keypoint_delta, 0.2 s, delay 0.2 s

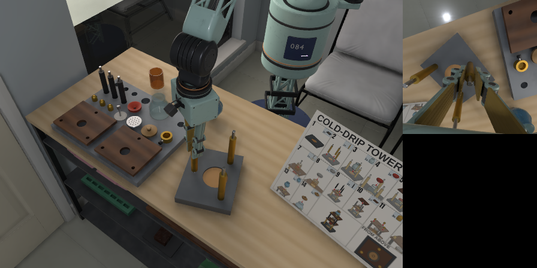R -13 798 665, 0 100 0, -47 0 88, 21. Base. Camera 1774, 1 74 67, 100 -1 0

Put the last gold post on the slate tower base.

R500507500490499518509499482 B500500500
